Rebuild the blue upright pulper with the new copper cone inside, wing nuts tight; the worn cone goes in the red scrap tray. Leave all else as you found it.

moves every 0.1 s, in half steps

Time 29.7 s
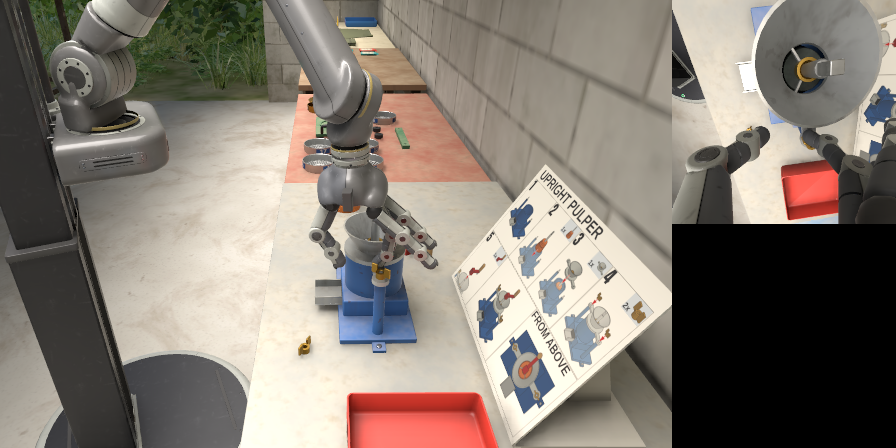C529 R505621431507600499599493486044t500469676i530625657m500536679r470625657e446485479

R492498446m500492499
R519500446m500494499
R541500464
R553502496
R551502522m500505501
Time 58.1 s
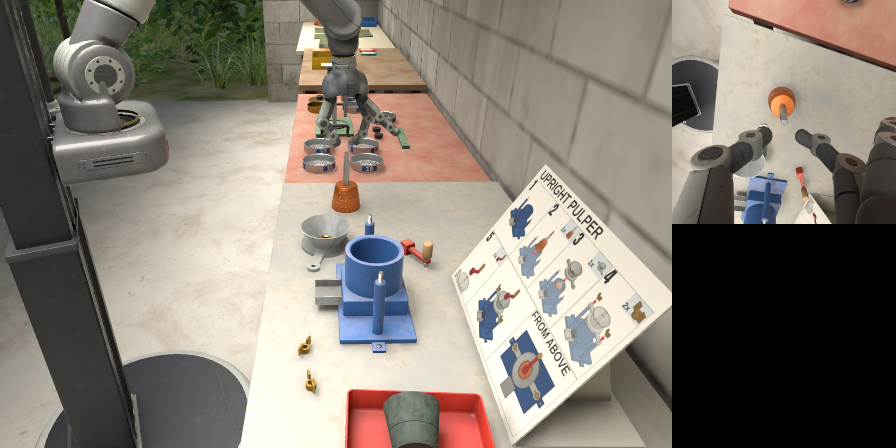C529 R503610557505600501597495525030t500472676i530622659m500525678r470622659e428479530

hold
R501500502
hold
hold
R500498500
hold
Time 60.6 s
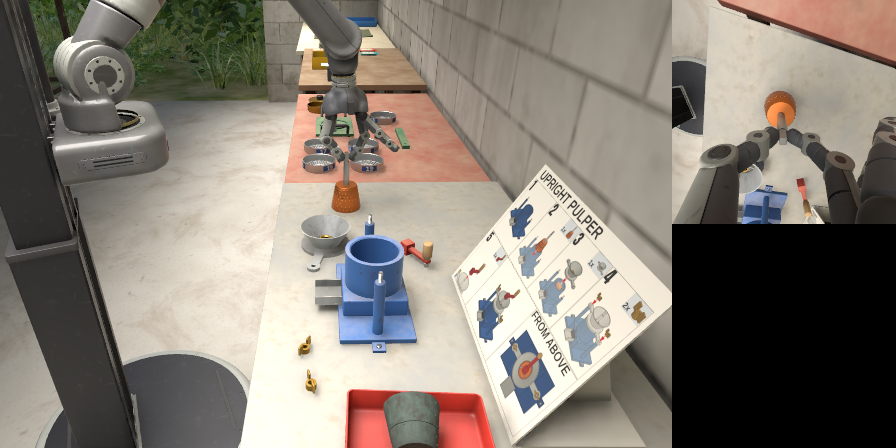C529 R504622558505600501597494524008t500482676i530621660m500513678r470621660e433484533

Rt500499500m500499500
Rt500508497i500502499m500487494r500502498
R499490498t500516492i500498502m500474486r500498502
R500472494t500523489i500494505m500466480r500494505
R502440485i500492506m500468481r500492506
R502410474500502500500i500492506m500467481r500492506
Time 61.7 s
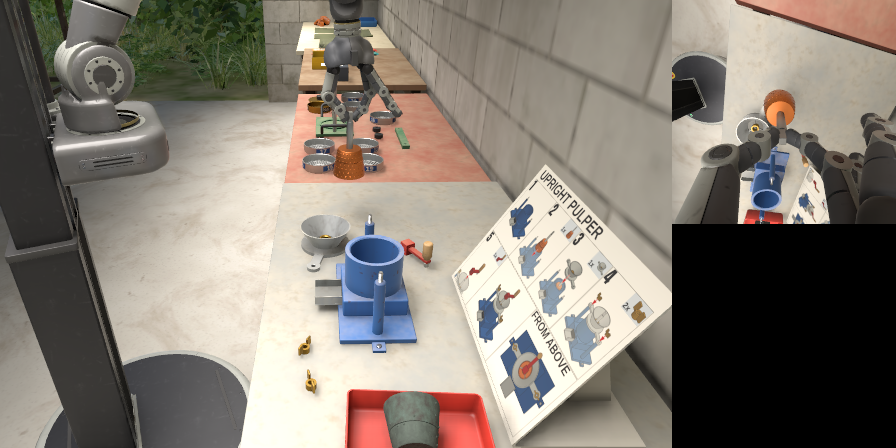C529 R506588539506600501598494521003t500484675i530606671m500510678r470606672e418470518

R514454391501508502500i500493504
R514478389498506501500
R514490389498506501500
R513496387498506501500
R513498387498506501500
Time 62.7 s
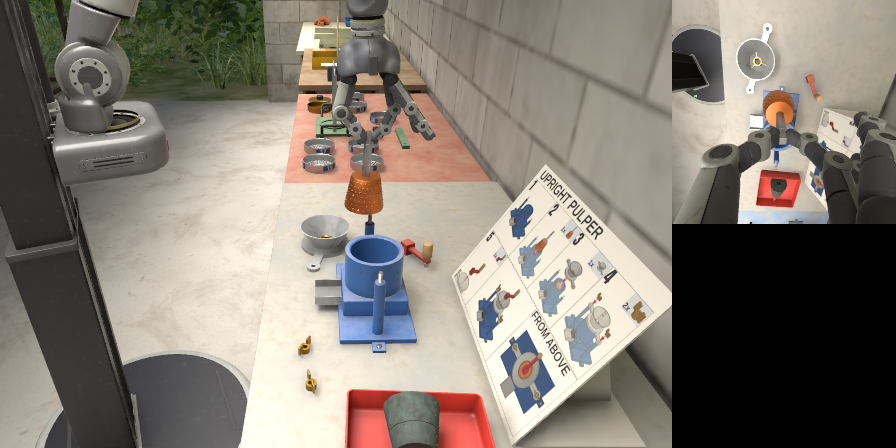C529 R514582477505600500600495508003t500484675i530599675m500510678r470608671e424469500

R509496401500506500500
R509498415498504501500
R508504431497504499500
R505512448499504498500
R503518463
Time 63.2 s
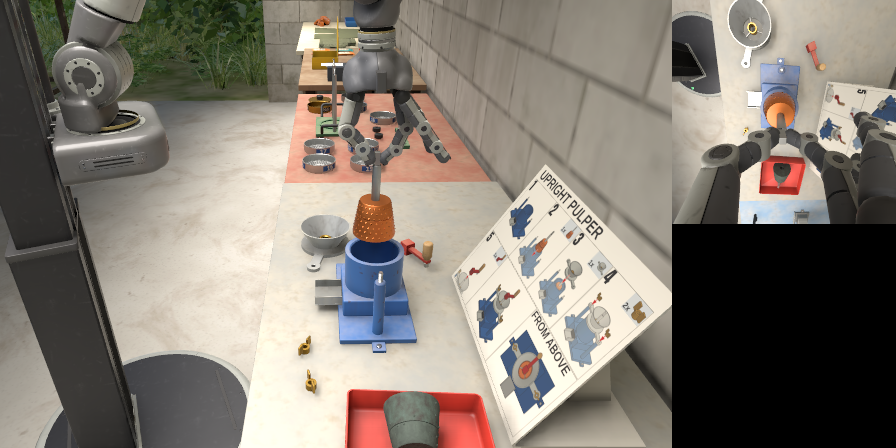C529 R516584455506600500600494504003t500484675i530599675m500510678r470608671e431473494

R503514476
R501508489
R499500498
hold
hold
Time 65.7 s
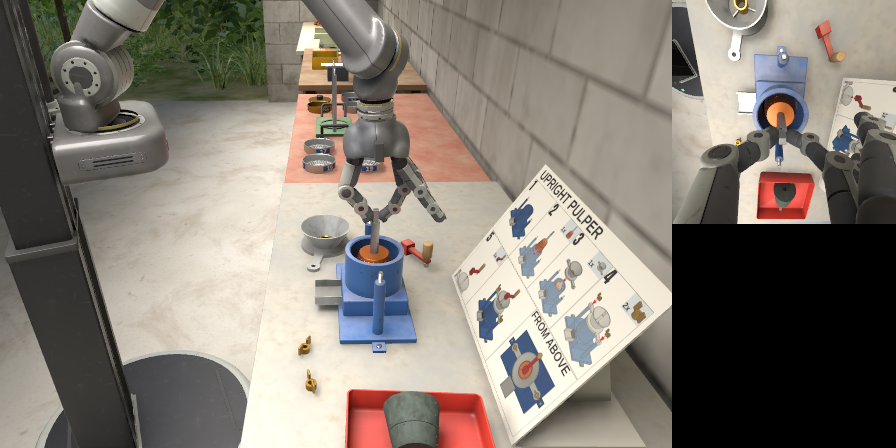C529 R516609452506600500600494503007t500482675i530600675m500512678r470608671e444481492

Rt500496500m500504500
Rt500490500i500512492m500511500r500508494
Rt500492500i500519488r500507495
Rt500497500i500519487r500513490
Ri500513490
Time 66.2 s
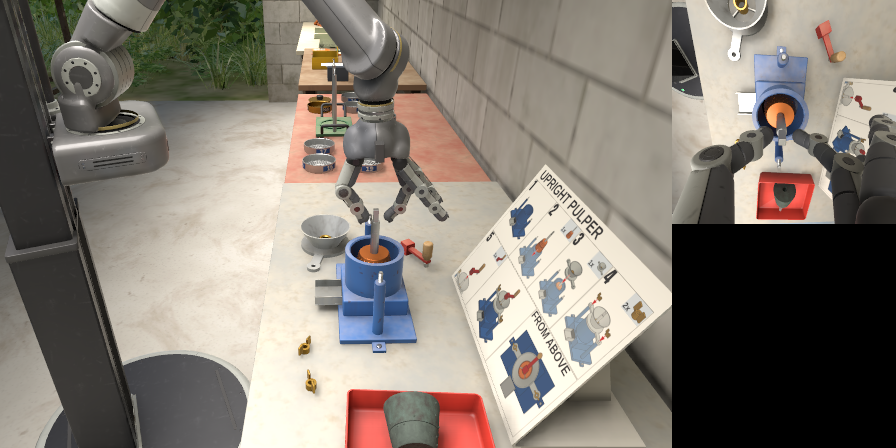C529 R516609452505600500600494503026t500473676i530617664m500522678r470614666e444481492

R500494500r500506495
R500486500i500508493r500505495
R499474503t500491500m500509500r500505496
R495466510500502500500t500483500i500505496m500518500
R487470527500504500500t500476500i500502498m500524500
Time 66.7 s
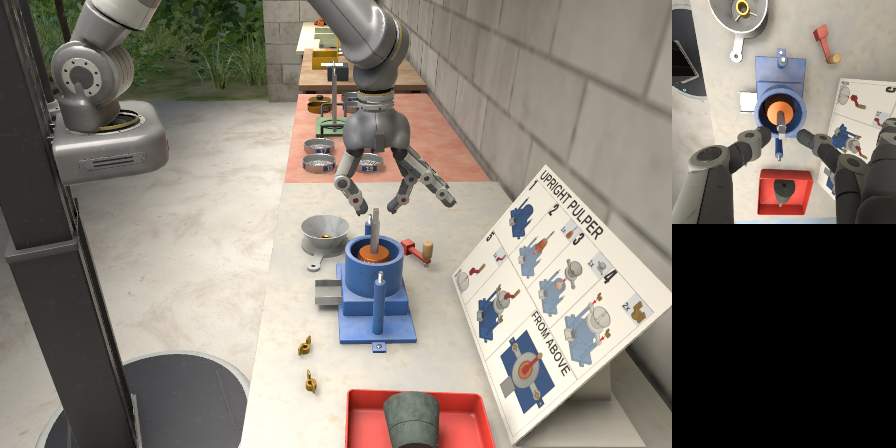C529 R516604453506600500600494502040t500468676i530624657m500531678r470624657e441479493

R477486547501506502500t500473500m500527500
R467498569499510503500t500471500m500527500
R462504587499512503500t500471500m500527500
R457516597501512502500t500477500m500521500
R455534598501512502500t500485499
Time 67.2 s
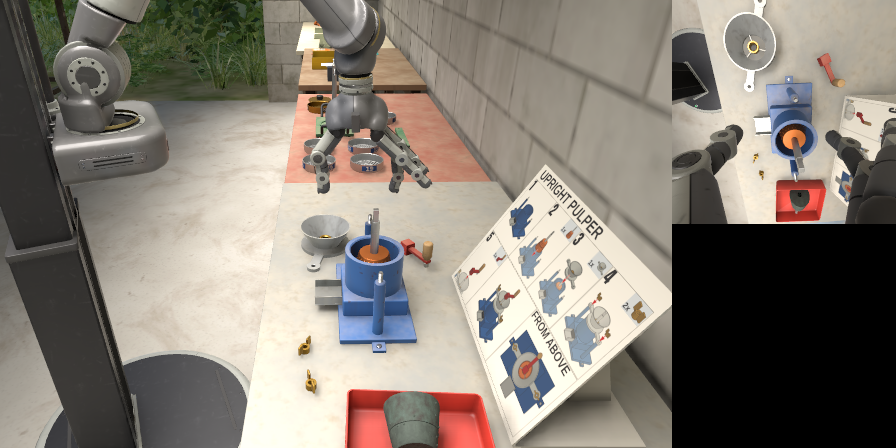C529 R507604473505600499600495493120t500428677i530625657m500572679r470625657e432473502

R455554598501514504500
R456576600501514504500
R457588597501512504500t500498500
R460590588501510502500
R468582571500510500500e529532545
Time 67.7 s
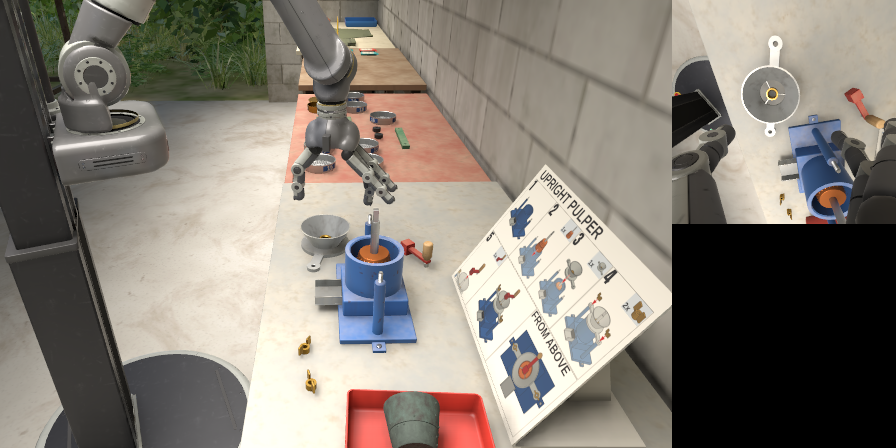C529 R495625499502600499598498481132t500421676i530625657m500576679r470625657e435477514

R476564549e525530534
R486542529503504501500
R493520513
R499508503
hold
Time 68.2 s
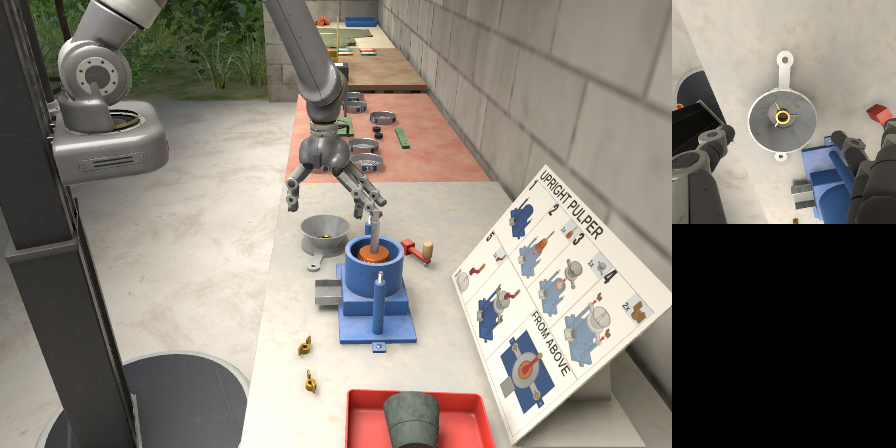C529 R491635507501600500597499477132t500421676i530625657m500576679r470625657e439482520

hold
hold
hold
R500500500
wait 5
R502502499
hold
R500500500
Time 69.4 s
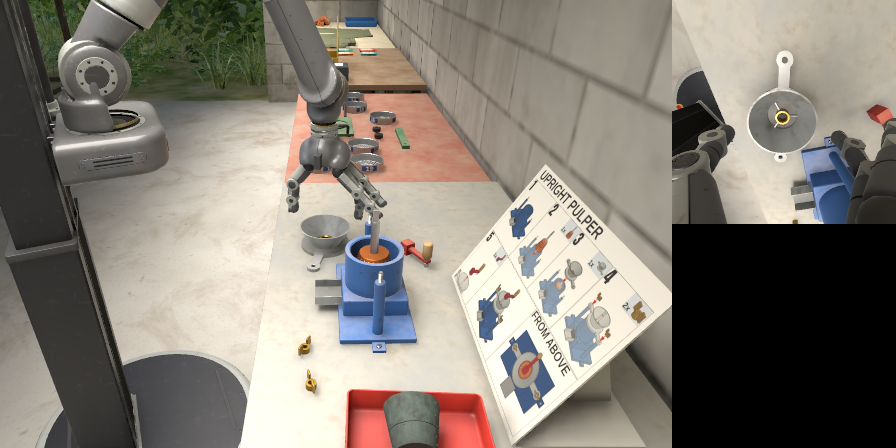C529 R491636507501600500597499477132t500421676i530625657m500576679r470625657e440483519

hold
hold
R499508498
R499520498499498498500t500505500m500497499
R499538498t500506500
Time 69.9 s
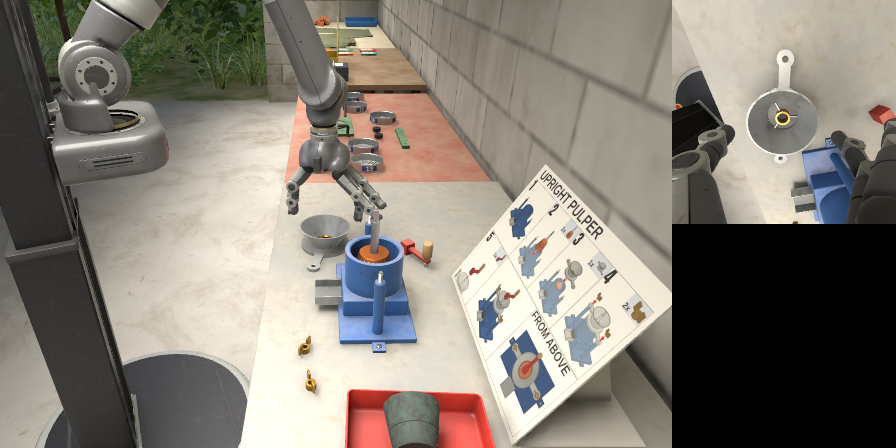C529 R491638507502600500597498477131t500422676i530625657m500576678r470625657e441484519

R499550498m500496500
R500542500m500495500
R499524498t500502500m500495500
R498510501t500497500m500495500
Rm500495500
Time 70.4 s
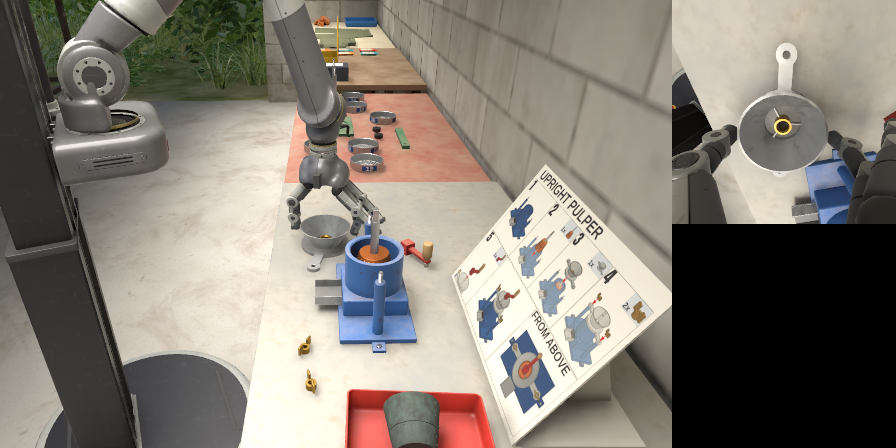C529 R491647507502600500597498478119t500426676i530625657m500569678r470625657e447489518

Rm500495500
Rm500495500
Rt500505500i500499501r500499501
Rt500508501i500495504m500492501r500496504
Rt500511501i500493506m500488501r500493506
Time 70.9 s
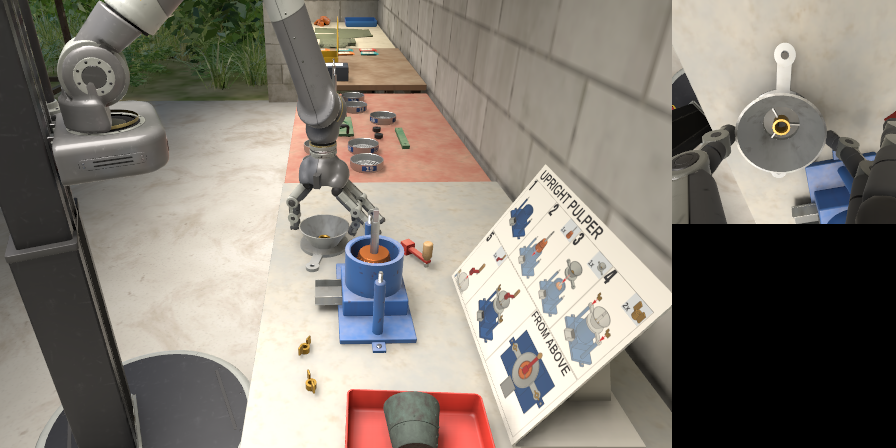C529 R491647507502600500597498478115t500426676i530623658m500564678r470624658e448489518

Rt500509501i500493506r500492507
Rt500510501i500492506m500486501r500490508
Rt500510501i500492506r500493505
Ri500492506m500486500r500494504
Ri500492505
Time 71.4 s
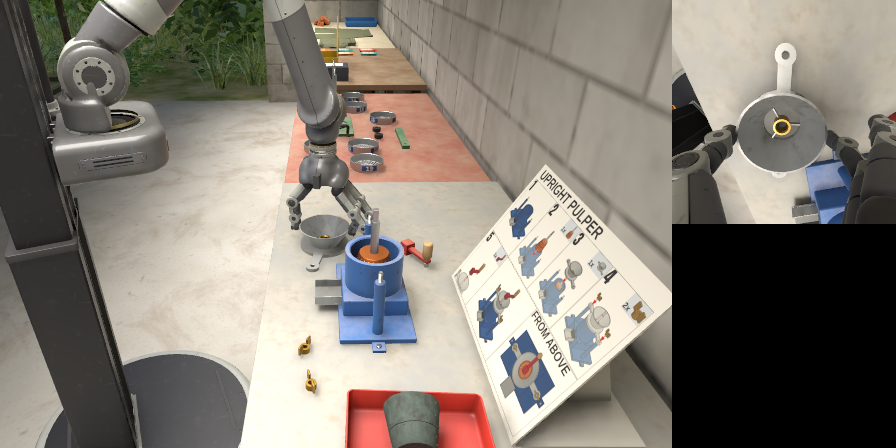C529 R491647507502600500597498478113t500428676i530612667m500563678r470610669e447489518

Ri500492505m500487500r500495503
Ri500494504r500494503
R500498500i500493504r500494503
R500488500i500496502r500495503
R500474500i500498501r500494503
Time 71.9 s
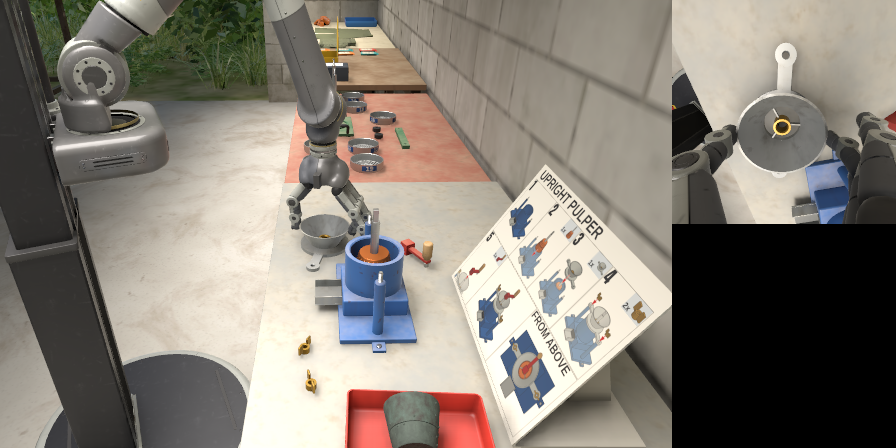C529 R491646507502600500597498478113t500428676i530601674m500564678r470603673e447488518

R501446497i500498501
R503420495
R507404483500498500500m500486500r500497501
R515398466498494501500
R528398441498492501500
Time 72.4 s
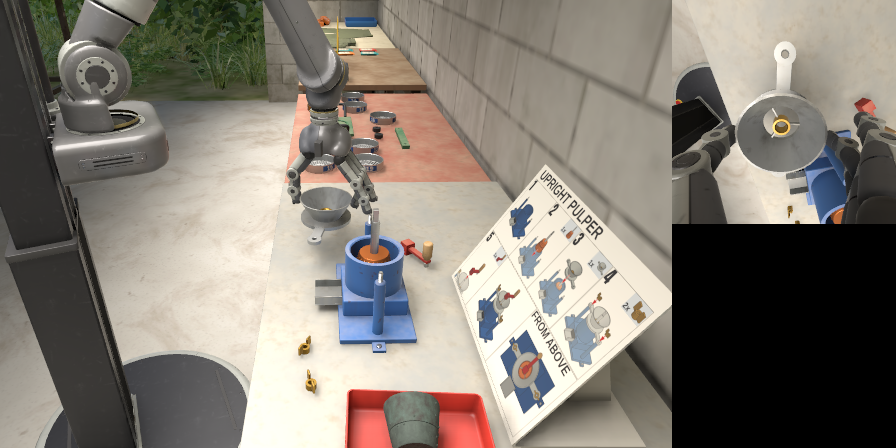C529 R493625503503600499598497480111t500429676i530599675m500563678r470596676e433477516

R538398421501490502500
R542396407501488502500
R544398400500486500500
R545406402498486501500
R545416402498488501500
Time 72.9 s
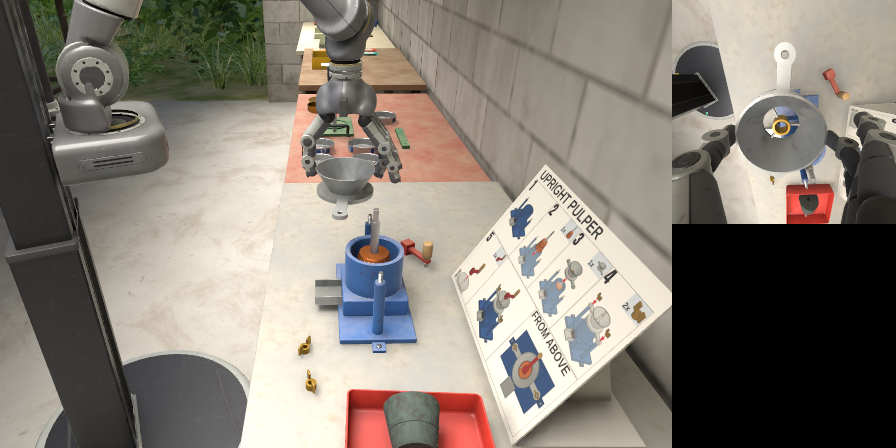C529 R504597478502600500600498492111t500428676i530599675m500563678r470596676e426470504

R547444402500488500500
R544472405500488500500
R537496417498488501500
R528508437498490501500e541526483
R517510461
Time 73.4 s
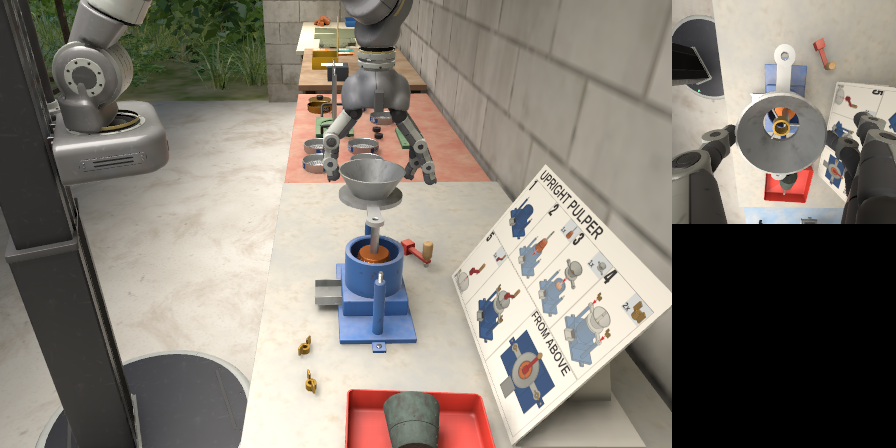C529 R515591454501600500600499503111t500428676i530599675m500563678r470596676e436476495

R509506482499498498500
R502500493
hold
hold
hold
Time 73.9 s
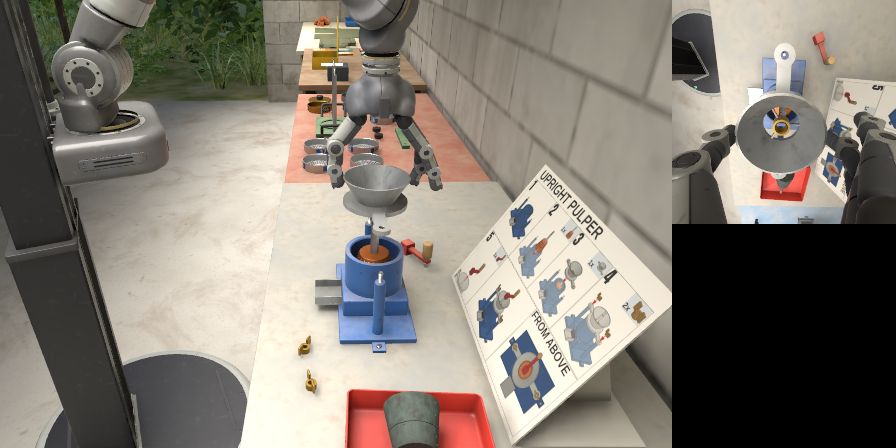C529 R516591452502600500600498504111t500428676i530599675m500563678r470596676e438477494

R501504502
R503510501501502497500
R503524501503502497500
R502536499
R502546499
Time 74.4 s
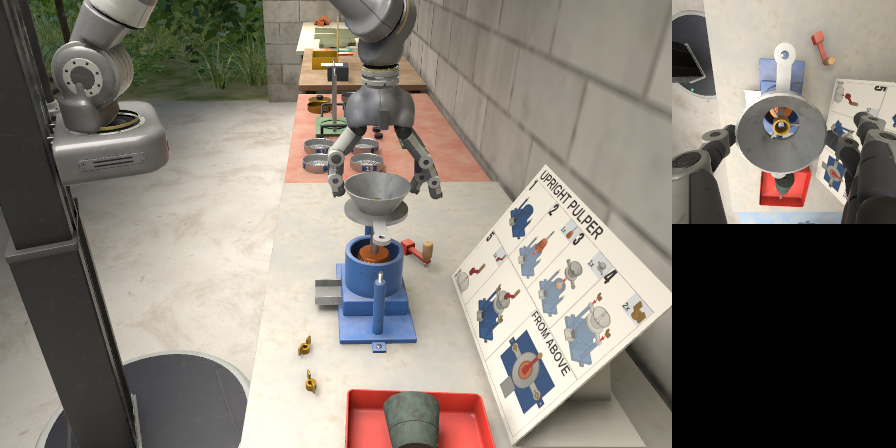C529 R517597452503600501600497503111t500428676i530599675m500563678r470596676e440478494

R501552502
R498552501
R498552501
R500548500
R500542500
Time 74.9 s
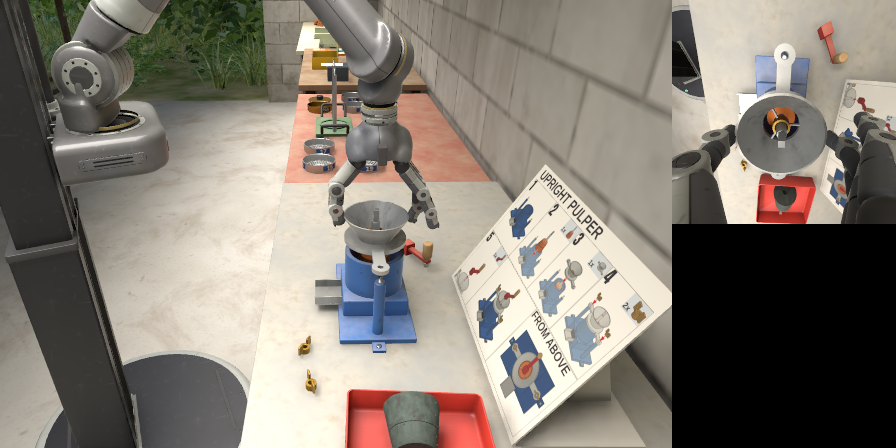C529 R517612452503600501600497503111t500428676i530599675m500563678r470596676e447484492

R500526500
R499514503t500507501i500499500m500490501r500499500
R500506500t500502500m500497500
R500502500t500499500i500501500m500501500r500501500
Rt500498500i500501500m500502500r500501500
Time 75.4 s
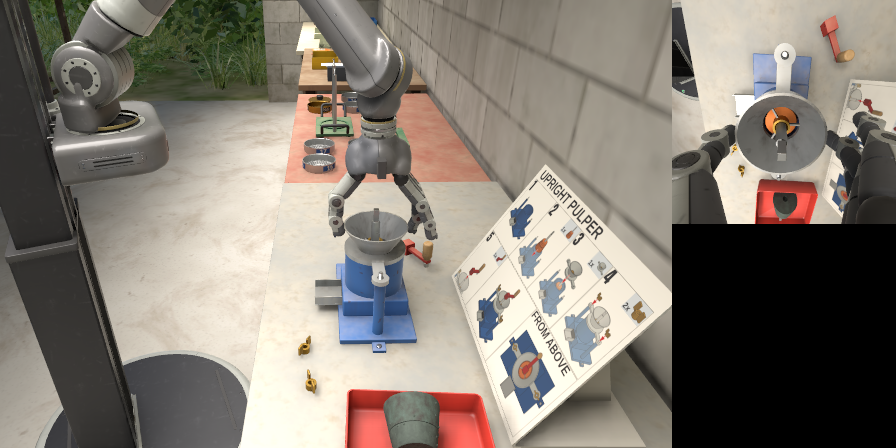C529 R517616452504600501600496503114t500427676i530599675m500565678r470596676e449486492

Rt500497501m500503500
Rt500496501m500504500
Rt500491501i500512492m500512500r500514492
Rt500493500i500514491r500517491
Rt500496499i500515490r500516490
R498498501t500501499i500515489r500515489
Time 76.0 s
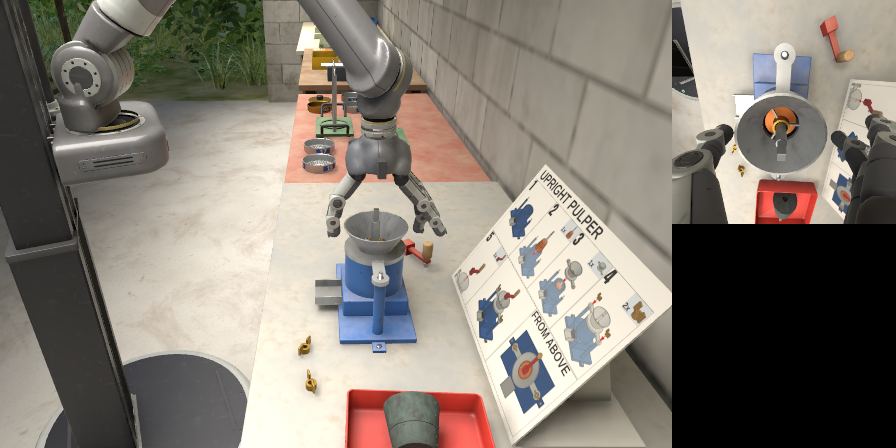C529 R517616452504600501600496503135t500419676i530612667m500577678r470611668e449486492

R498490501t500502499i500512491r500512491
R499480498t500501500i500509493m500496500r500510492
R498470492500498500500t500508500m500488500
R493466483t500511500m500488500
R482478464500496500500t500511500m500488500
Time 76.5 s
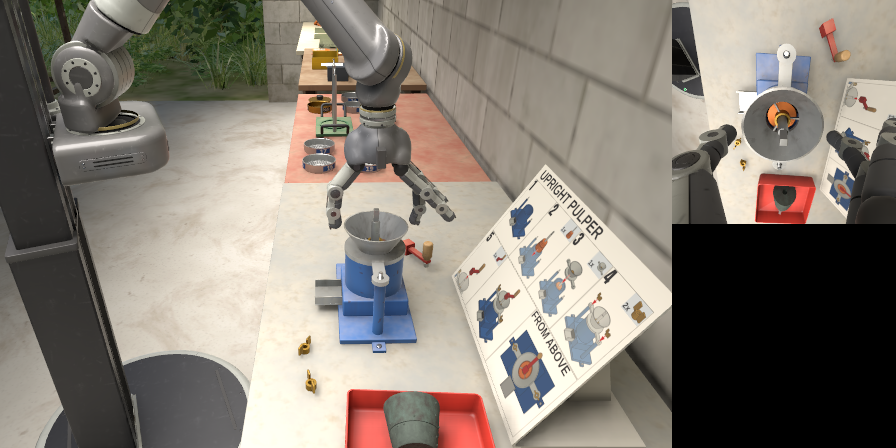C529 R516610450504600501600496504119t500425676i530624658m500567678r470624657e446483491

R473492441499492498500t500508500m500488500
R462500420499488498500t500506500m500488500
R457500409499488498500t500506500m500488500
R455502403500488500500t500508500m500488500
R455510403500488500500t500510500m500488500
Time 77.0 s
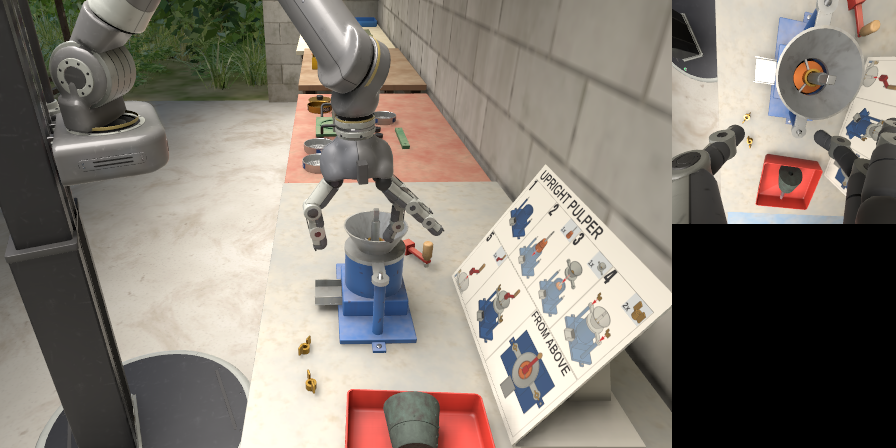C529 R506610429505600501599495515091t500435676i530624658m500550678r470624657e442482479

R455528403499486498500t500510500m500488500e504516444
R453548404499486498500t500510500m500488500
R455570403499488498500t500509500m500488500
R458586406499488498500t500509500m500488500
R463592421499490498500t500511500m500488500
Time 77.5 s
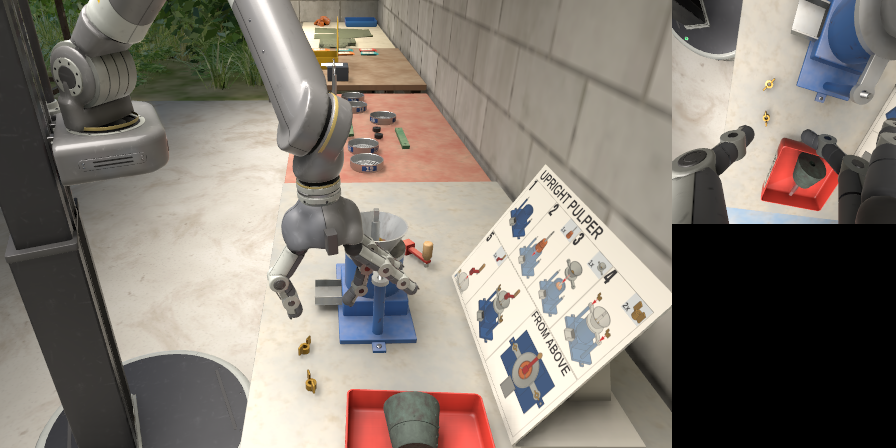C529 R493625402506600503596494527060t500449676i530624658m500532678r470624657e445491460

R471590440497492499500t500512500m500488500
R482574464497496499500t500512500m500495500
R493554483t500512500m500495500
R496530495t500513500
R500514500t500513500
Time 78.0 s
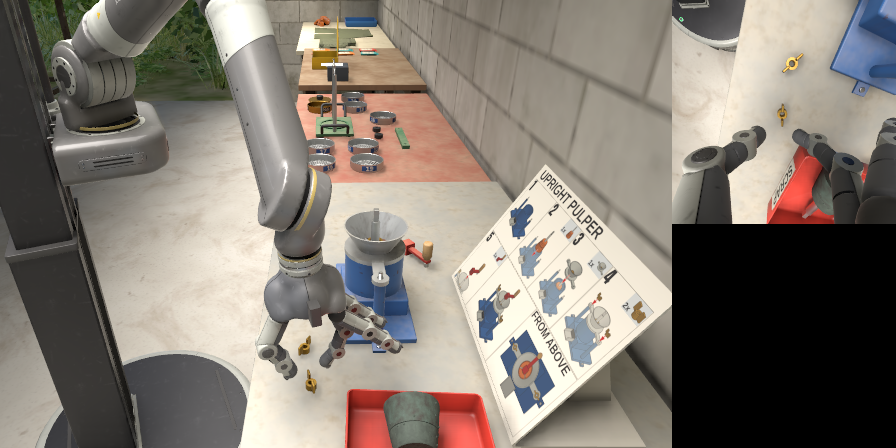C529 R489643392506600503595493531032t500465676i530624658m500521678r470624657e448502448

hold
Rt500503499i500499500m500495499r500498501
R501500502t500504500i500501499m500500499r500501500
Rt500503499i500501499m500498499r500501500
R500500500500498500500t500506498i500501499m500495498r500497503
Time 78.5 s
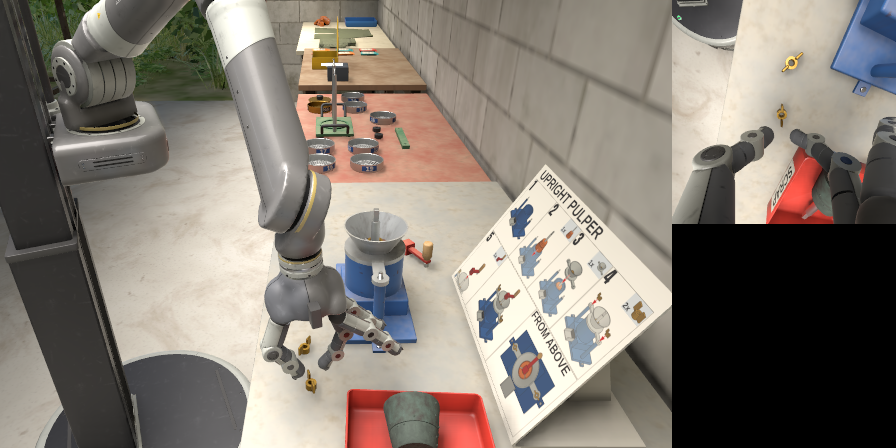C529 R489644392506600502595493531020t500475676i530622660m500518677r470625657e448502448

Rt500501500i500503497m500501501r500500501
Rt500503499i500502498m500497499r500499501
Rt500501501i500504496m500504502r500503497
R500502500i500505496
R500508500t500500501m500504501
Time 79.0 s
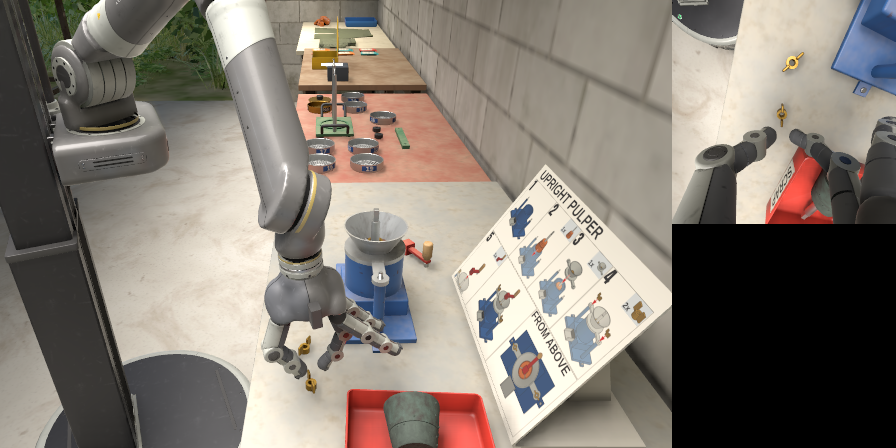C529 R489644392506600502595493531017t500478676i530621660m500518678r470623659e448502447

R500518500t500503500m500496500
R500534500t500505500
R500546500500498500500m500495500
R500540500t500505500m500495500
R500524500t500505500m500495500
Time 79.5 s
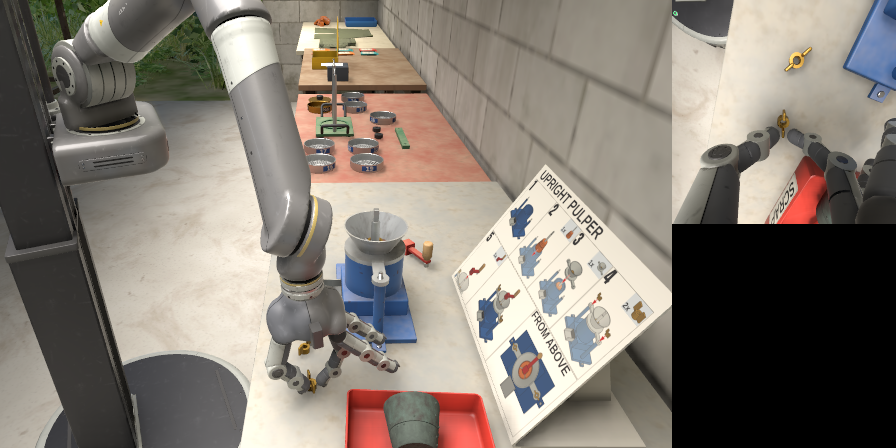C529 R489653392506600503594493532008t500482676i530625657m500514678r470621660e450508444

R500510500t500505500m500495500
Rt500505500m500495500
Rt500501500m500499500
Rt500505498i500497503m500491496r500502498
Rt500510495i500493506m500483491r500498501
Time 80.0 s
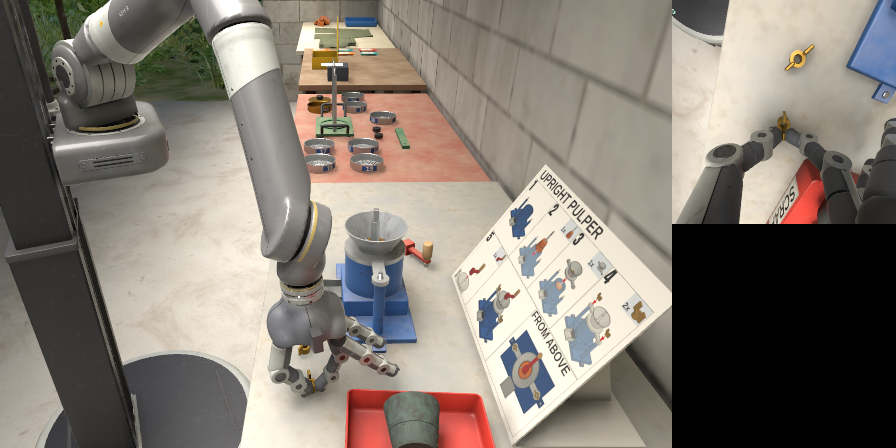C529 R489654392506600502594493532001t500486676i530625657m500511679r470621660e451509444

Rt500513494i500493506m500478489r500495504
R500498500i500492506m500480490r500493505
R500488500500502500500t500513494i500492506m500479490r500495504
R501472504500504500500i500492506r500497502
R509442514500516500500i500492505
